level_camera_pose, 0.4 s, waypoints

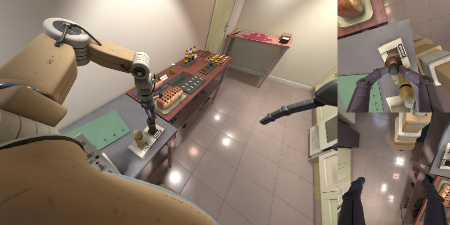R 324 240 148, 0 100 0, -87 0 50, 126, tips 0 -74 146, 0 74 147. L -105 500 411, -1 100 0, 61 0 -80, 18, tips 0 18 146, 0 -17 146. Base. Head 30 48. Camera 678, 0 75 67, 100 0 0
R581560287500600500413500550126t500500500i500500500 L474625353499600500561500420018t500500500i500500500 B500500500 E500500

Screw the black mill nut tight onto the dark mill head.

L474625353500600500530500405028t500505500i500496500
